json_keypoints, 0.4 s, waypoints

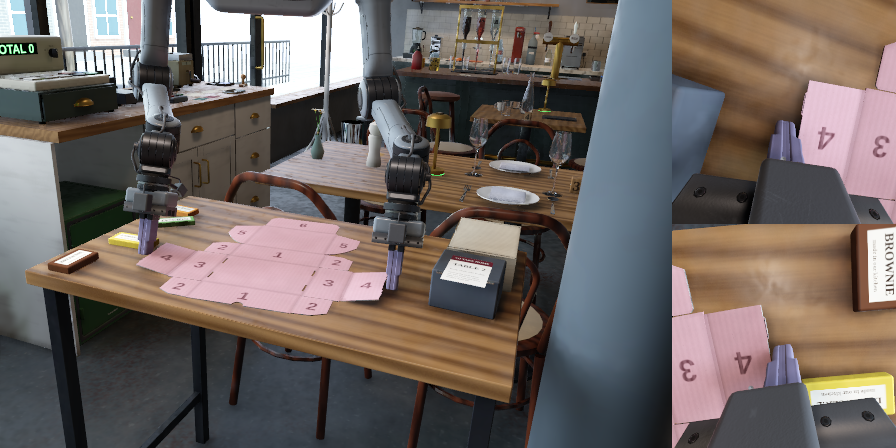R 402 -204 840, 33 -7 -94, -21 -98 0, 0. L 510 303 840, 34 -7 -94, -21 -98 0, 0. Camera 1478 181 1305, -94 1 -34, -1 100 5
{"right": {"points": [362.0, -195.1, 952.5, 403.6, -194.3, 839.5, 399.5, -213.9, 839.6]}, "left": {"points": [470.0, 311.3, 952.2, 508.3, 292.7, 839.6, 512.5, 312.3, 839.5]}}

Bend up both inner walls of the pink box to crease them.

{"right": {"points": [364.1, -190.5, 956.6, 405.7, -189.7, 843.6, 401.5, -209.3, 843.7]}, "left": {"points": [468.6, 300.5, 956.4, 506.9, 281.9, 843.8, 511.1, 301.6, 843.8]}}
